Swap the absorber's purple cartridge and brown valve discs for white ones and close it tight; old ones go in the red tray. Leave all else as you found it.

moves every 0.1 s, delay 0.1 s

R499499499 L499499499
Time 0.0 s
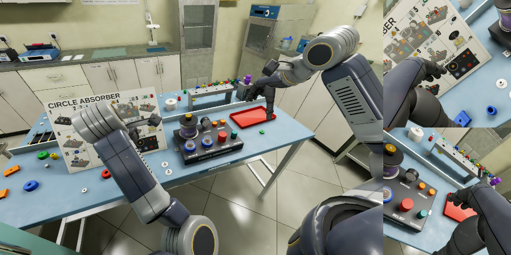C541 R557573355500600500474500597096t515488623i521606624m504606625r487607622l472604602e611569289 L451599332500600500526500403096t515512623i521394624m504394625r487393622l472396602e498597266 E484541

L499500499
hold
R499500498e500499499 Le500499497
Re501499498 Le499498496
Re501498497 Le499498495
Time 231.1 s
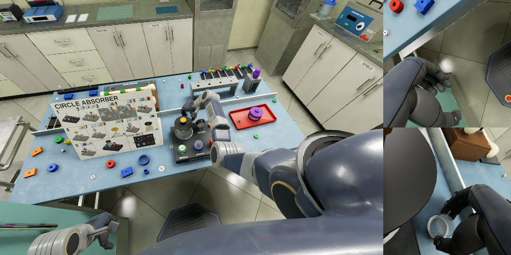C556 R497678384500600500416500554034t515523624i523572625m506571625r490541559l479540554e529621296 L429663240514588455527453416040t515481624i521426625m504426626r488425622l473423609e439602163 E482556

R500461497500502500500
R499454493500504500500
R499450489500505500500t500509498r499501499l500501499e493502494
R498450484500505500500e492503492
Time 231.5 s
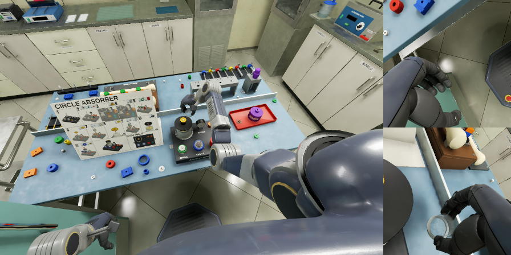C556 R496661382500600500418500557034t515523624i523572625m506571625r490541557l478541552e527622294 L429663240514588455527453416040t515481624i521426625m504426626r488425622l473423609e439602163 E482556

R498452479499506500500
R497457471499506500500
R496462465500506500500
R495470459500505500500
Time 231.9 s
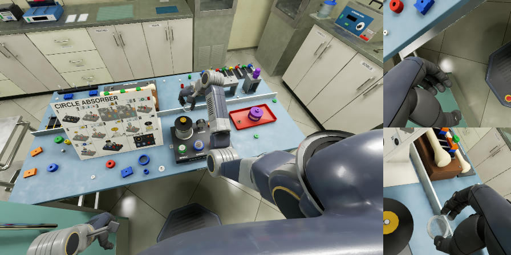C556 R495641371500600501423500564034t515523624i523572625m506571625r490542556l478541551e526624288 L429663240514588455527453416040t515481624i521426625m504426626r488425622l473423609e439602163 E482556

R494478454499505500500
R493488450499506500500
R493498449499506500500
R494510450499506500500
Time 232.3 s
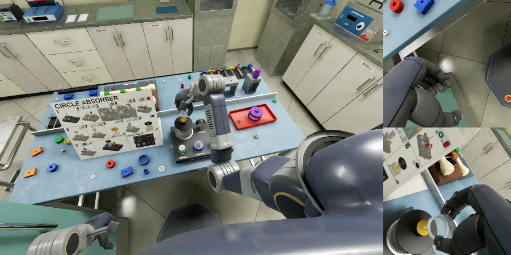C556 R492633352500600501429499571034t515523624i523572625m506571625r490542556l478541551e529630275 L429663240514588455527453416040t515481624i521426625m504426626r488425622l473423609e439602163 E482556

R494520453499505500500
R495529459499505500500
R496535467500506500500
R498536478500506500500
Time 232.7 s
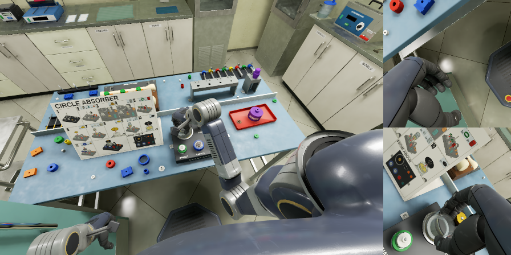C556 R489643333500600500436500577034t515523624i523572625m506571625r490542556l478541551e542634258 L429663240514588455527453416040t515481624i521426625m504426626r488425622l473423609e439602164 E482556

R499532487500505501500
R500525494499503501500
R500517498500502500500
R500509499
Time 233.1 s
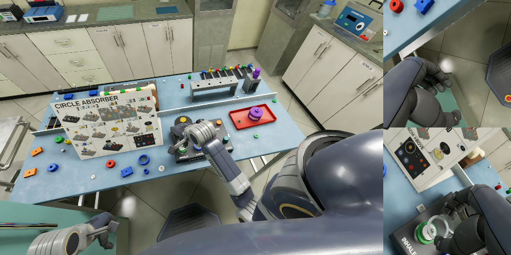C556 R488655328500600500441500581034t515523624i523572625m506571625r490542556l478541551e549634252 L429663240514588455527453416040t515481624i521426625m504426626r488425622l473423609e439602164 E482556

hold
hold
hold
R501506500
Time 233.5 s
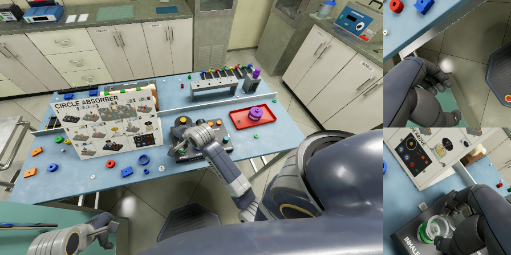C556 R488657328500600500441500581034t515523624i523572625m506571625r490542556l478541551e550634251 L429663240514588455527453416040t515481624i521426625m504426626r488425622l473423609e439602164 E482556

R502513500499500499500
R502515500
R501512500
R501509500
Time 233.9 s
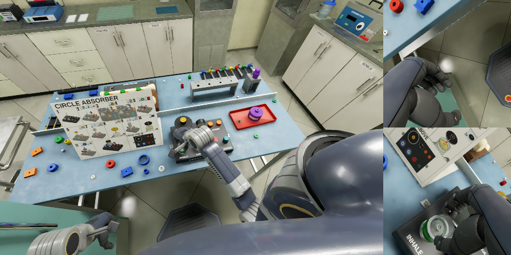C556 R488662328501600499441501581034t515523624i523572625m506571625r490542556l478541551e551634250 L429663240514588455527453416040t515481624i521426625m504426626r488425622l473423609e439602164 E482556

R501507499
R500504499
hold
hold
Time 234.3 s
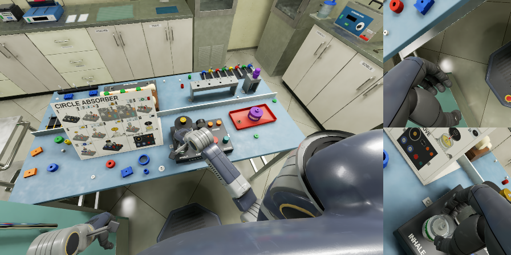C556 R488664328501600499441501581034t515523624i523572625m506571625r490542556l478541551e551634250 L429663240514588455527453416040t515481624i521426625m504426626r488425622l473423609e439602164 E482556

hold
Rt500504499i500498499m500497499
R501500500500501500500t500501500i500500501m500499500
Rt500499500i500502500m500502500
R501499499t500498500i500503500m500503500
R501492499t500497500i500504500m500504500
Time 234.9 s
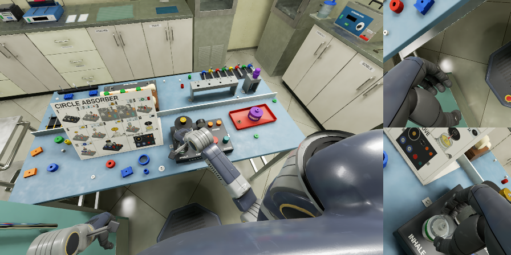C556 R488664328501600499442501582038t515521624i523574625m506573625r490542556l478541551e551634250 L429663240514588455527453416040t515481624i521426625m504426626r488425622l473423609e439602164 E482556

R500485500t501500500i500501500m500501500
R497483500t500492500i500507500m500508500r500500503l500499501
R492484498500499500500t500489500i500509500m500510500r500499504l501498506
R479488495500497500500r500499507
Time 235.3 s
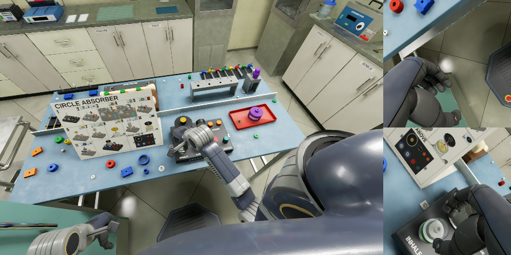C556 R487658328501600499442501581053t515514625i523581626m506581626r490542559l478540553e549634252 L429663240514588455527453416040t515481624i521426625m504426626r488425622l473423609e439602164 E482556

R465493492500496500500l500500502
R455500491500496500500r500499505l500500502
R450504490500495501500r500500502
R449508489500495501500r500500502l501499503
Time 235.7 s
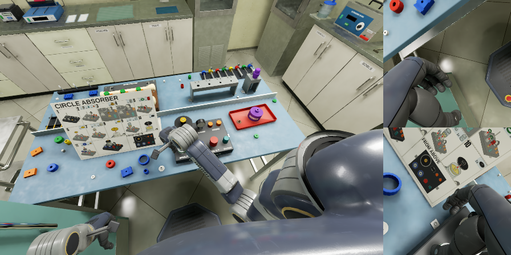C556 R468657324500600499436501577061t515509624i523585626m506585625r490540565l478539558e541634259 L429663240514588455527453416040t515481624i521426625m504426626r488425622l473423609e439602164 E482556

R450511489500495500500l501500502
R452515489501495500500
R456518490501495501500
R464521492500494501500e482496504
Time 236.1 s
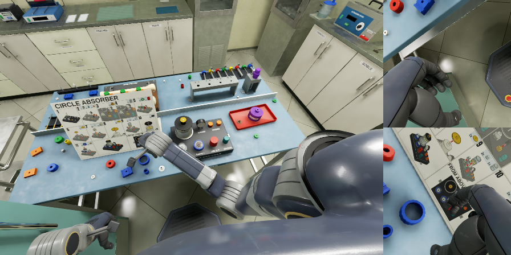C556 R447664320501600500431501572061t515508624i523585626m506585625r490541566l479539560e531632265 L429663240514588455527453416040t515481624i521426625m504426626r488425622l473423609e439602164 E482556

R473522494500495501500
R485519496500496501500
R495514498500497501500
R500508499
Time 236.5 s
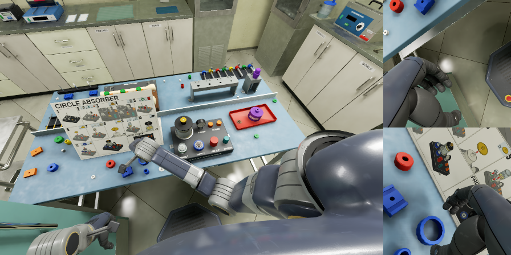C556 R439672318501600500426501567061t515508624i523585626m506585625r490541566l479539560e527631266 L429663240514588455527453416040t515481624i521426625m504426626r488425622l473423609e439602164 E482556

hold
hold
hold
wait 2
R502506500
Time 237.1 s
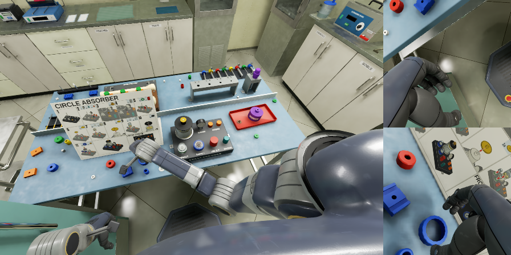C556 R439673318500600500426500567061t515508624i523585626m506585625r490541566l479539560e527631266 L429663240514588455527453416040t515481624i521426625m504426626r488425622l473423609e439602164 E482556

R502512500
R501514500
R501514499
R501511499
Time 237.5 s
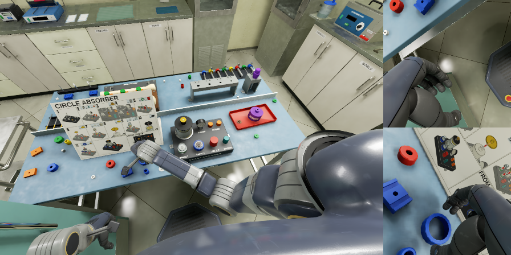C556 R439678319500600499426500567061t515508624i523585626m506585625r490541566l479539560e528632266 L429663240514588455527453416040t515481624i521426625m504426626r488425622l473423609e439602164 E482556

R501507499t500504500i500496500m500496500
R501503500t500505500m500495500
Rt500505500i500496500m500495500
Rt500504500i500495500m500495500
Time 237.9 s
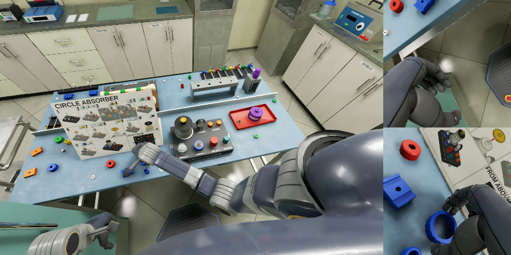C556 R439681319500600500426501567054t515512624i523581626m506581626r490541566l479539560e528632266 L429663240514588455527453416040t515481624i521426625m504426626r488425622l473423609e439602164 E482556

Rt500504500i500495500m500495500
Rt500499500i500495500m500500499
Rt500504500i500499500m500499500
Rt501510499i500498499m500496499r500500498l500500498
Rt501515498i500496499m500493499r500500497
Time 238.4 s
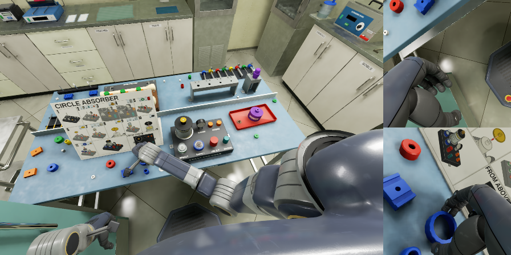C556 R439681319500600500426500567051t515513625i524578626m506579625r490541566l479539559e528632266 L429663240514588455527453416040t515481624i521426625m504426626r488425622l473423609e439602164 E482556

Ri499494499l501500497
Rt501513498i499492499m500492498r500500497
R501498499r500500497l501501498
R501492499r500500497l501500498
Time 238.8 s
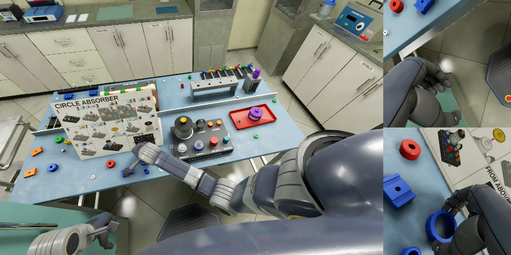C556 R439681319500600500426500567049t515514624i524578625m506578625r490540562l479539556e528632266 L429663240514588455527453416040t515481624i521426625m504426626r488425622l473423609e439602164 E482556

R502484500r500500497l500500498
R509475501500496500500
R518469503500492500500r500501497l500500498
R528469505500487500500
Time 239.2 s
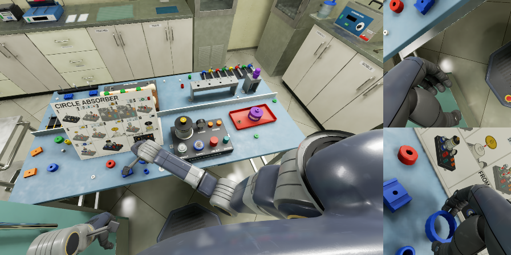C556 R441673319500600500423500564049t515514624i524578625m506578625r490540559l479540554e530632265 L429663240514588455527453416040t515481624i521426625m504426626r488425622l473423609e439602164 E482556

R535471506500483500500
R539475507500482500500r500501498l500501499
R541478508500482500500
R542481508500482500500
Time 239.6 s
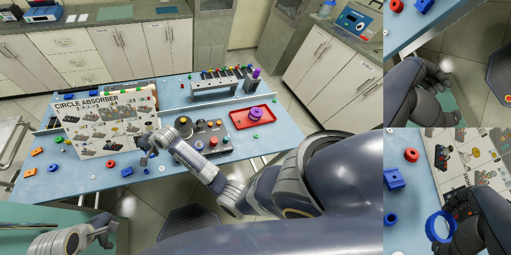C556 R456661322500600500410500544049t515514624i524577625m506578625r490542557l478540552e536633264 L429663240514588455527453416040t515481624i521426625m504426626r488425622l473423609e439602164 E482556

R543484508500482500500r500501499l500501499
R544487508499482499500
R544489509499482499500
R541494508500481500500
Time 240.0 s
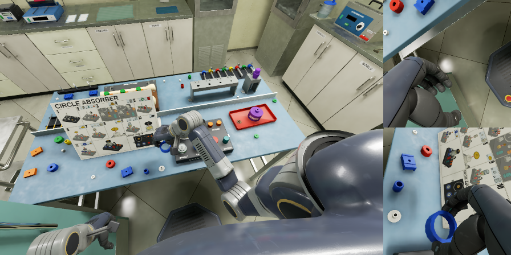C556 R474654325500600500402500518049t515514624i524577625m506578625r490542556l478541551e538633265 L429663240514588455527453416040t515481624i521426625m504426626r488425622l473423609e439602164 E482556

R536499507500482500500
R525505505499486500500
R514508502499490500500
R506506500
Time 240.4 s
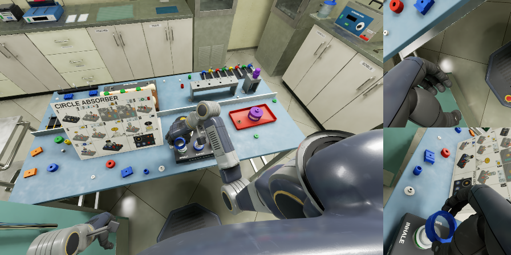C556 R487655328499600500400499494049t515514624i524577625m506578625r490543556l478541551e537633267 L429663240514588455527453416040t515481624i521426625m504426626r488425622l473423609e439602164 E482556

R502502500500499499500
hold
R500499499
R500500499501500499500
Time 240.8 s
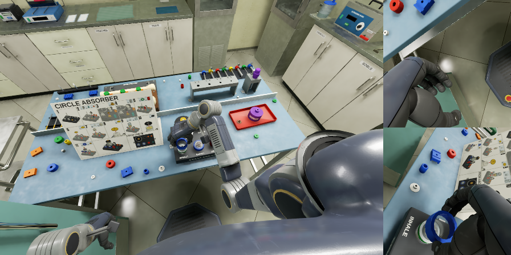C556 R488656328500600500400500492049t515514624i524577625m506578625r490543556l478541551e537633268 L429663240514588455527453416040t515481624i521426625m504426626r488425622l473423609e439602164 E482556

R499505499501500494500
R498511499501500490500
R498513499501500492500t500514498i500494499
R499513499500500496500
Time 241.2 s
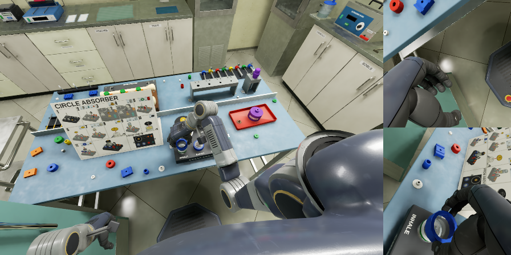C556 R488659328509600501401509492049t515514624i524577625m506578625r490543556l478541551e537633269 L429663240514588455527453416040t515481624i521426625m504426626r488425622l473423609e439602164 E482556

R500510499
R501506499
R502503499501500500500
R503502499
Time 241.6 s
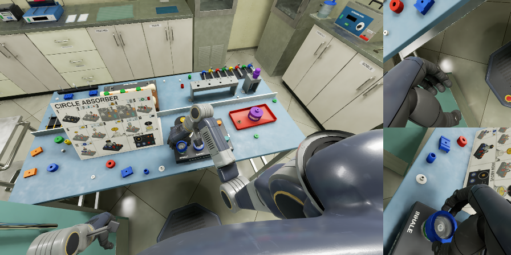C556 R488663328512599500401512492048t515514624i524577625m506578625r490543556l478541551e537633268 L429663240514588455527453416040t515481624i521426625m504426626r488425622l473423609e439602164 E482556

R503501499
hold
R502500500500500501500
R502501500500500503500
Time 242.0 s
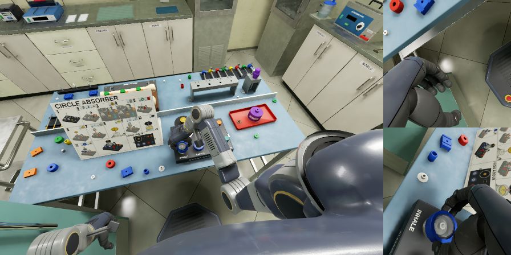C556 R488663328512599501401512492048t515514624i524577625m506578625r490543556l478541551e538633267 L429663240514588455527453416040t515481624i521426625m504426626r488425622l473423609e439602164 E482556

R501501499499500503500
R499501499499500503500
R499502499500500503500
R499502499
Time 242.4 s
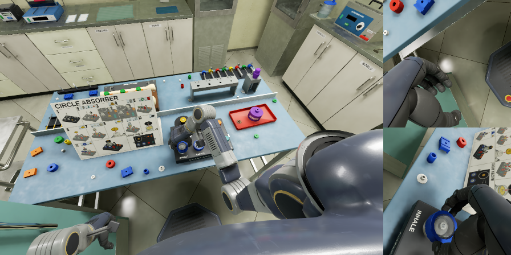C556 R488664328507600500401507492048t515514624i524577625m506578625r490543556l478541551e538633267 L429663240514588455527453416040t515481624i521426625m504426626r488425622l473423609e439602164 E482556

R500501499
R501501499
R503501499
hold
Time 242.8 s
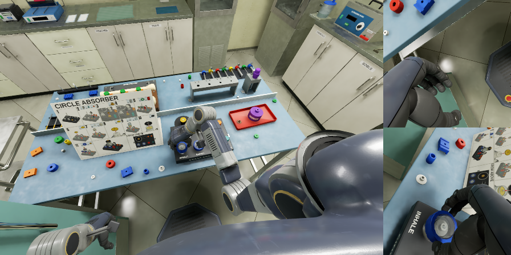C556 R488665328506600500401506492048t515514624i524577625m506578625r490543556l478541551e538633266 L429663240514588455527453416040t515481624i521426625m504426626r488425622l473423609e439602164 E482556

R502500500
R502501500500500501500
R501501499500500502500
R501501499500500503500t502514499i499493500
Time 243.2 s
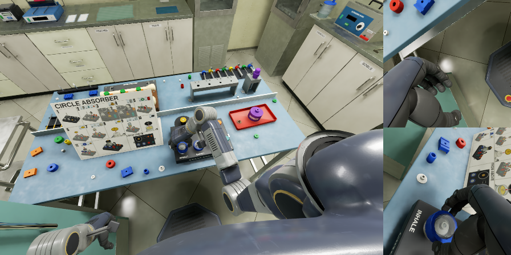C556 R488666328505600500400505492048t515514624i524578625m506578625r490543556l478541551e539633266 L429663240514588455527453416040t515481624i521426625m504426626r488425622l473423609e439602164 E482556

R501502499500500503500
R501503499500500502500
R500503499500500502500
R500503500500500501500
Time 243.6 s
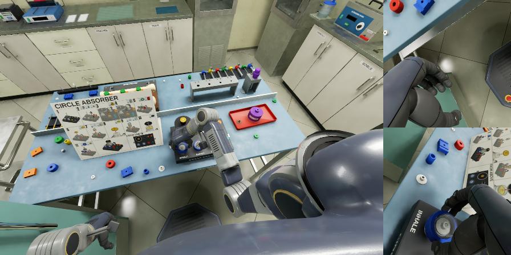C556 R488667328502600500400502492049t516514625i524577626m506578625r490543556l478541551e539634265 L429663240514588455527453416040t515481624i521426625m504426626r488425622l473423609e439602164 E482556

hold
hold
hold
R501499499500501501500
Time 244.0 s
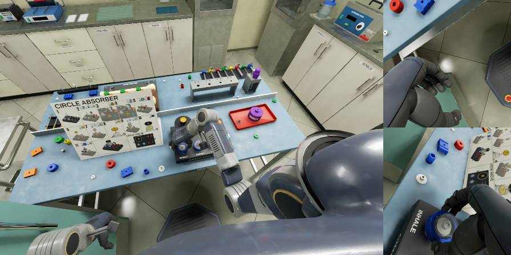C556 R488667328501600500400501492048t516514625i524577626m506578625r490543556l478541551e539634265 L429663240514588455527453416040t515481624i521426625m504426626r488425622l473423609e439602164 E482556

R501499499500505501500
R501500499500522501500
R501500499500539500500
R501500499500546500500
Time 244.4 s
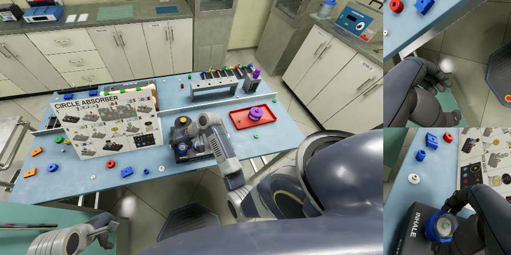C556 R488667328501600499403501523048t516514625i524577626m506578625r490543556l478541551e544634257 L429663240514588455527453416040t515481624i521426625m504426626r488425622l473423609e439602164 E482556

R501500499501546500500
R501500499501544500500
R501500499500543500500
R501500499500543500500
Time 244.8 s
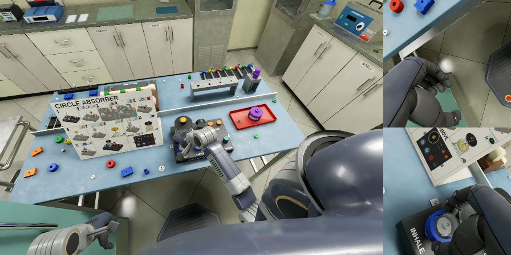C556 R488667328500600499438501578048t516515625i524578626m506578625r490543556l478541551e551634249 L429663240514588455527453416040t515481624i521426625m504426626r488425622l473423609e439602164 E482556

R501501499501543500500
R500501499500545500500
R500500499500547500500
R500501499500548500500
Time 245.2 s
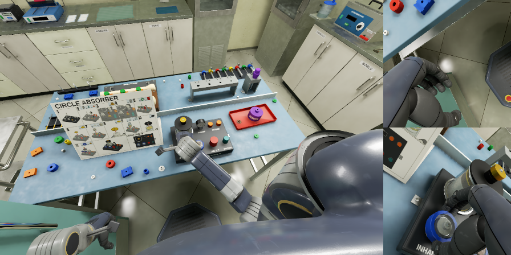C556 R488668328500600500500500600048t515515625i524578626m507578625r490543556l478541551e549634254 L429663240514588455527453416040t515481624i521426625m504426626r488425622l473423609e439602164 E482556

R501501499500549500500
R501500499499549500500
R500501499499549500500
R500500499500540499500t500507499i499496499m500495499e465493518
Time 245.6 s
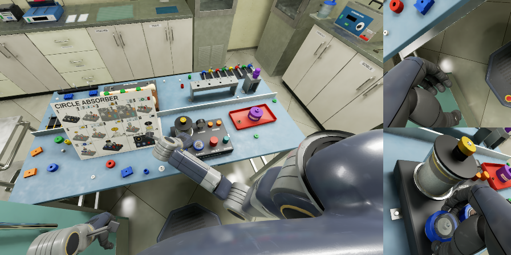C556 R488668328499600500567500574048t516515625i524578626m506578625r490543556l478541551e535633266 L429663240514588455527453416040t515481624i521426625m504426626r488425622l473423609e439602164 E482556

R500500499500521499500t500501500i500499500m500499500
R500500499499507500500t500499500i500502500m500501500
R501499499499503501500t500497500i500502500m500502500
R501499499500492501500t501496500i500504500m500503500
